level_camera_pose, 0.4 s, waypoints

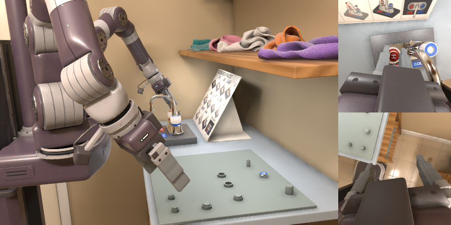R -22 236 579, 47 83 29, 53 -1 -85, 94. L 1 281 1479, 51 85 -9, -18 0 -98, 24. Base. Camera 423, -1 21 98, 100 6 0
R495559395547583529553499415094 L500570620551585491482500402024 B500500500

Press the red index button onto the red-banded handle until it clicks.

L500572620551585491482500402012
